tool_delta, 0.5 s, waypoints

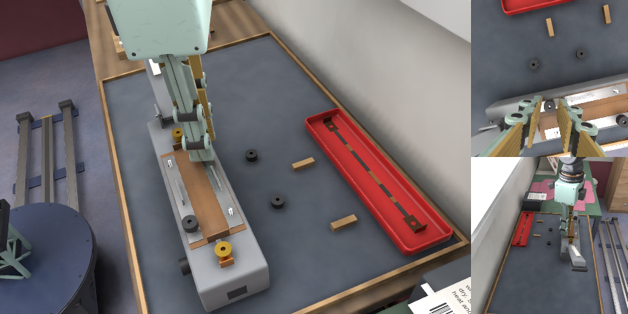R -88 358 384, 0 100 0, -1 0 -100, 27. Camera 1245, -8 72 69, 99 11 0

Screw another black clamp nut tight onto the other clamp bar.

R500500500500500508473
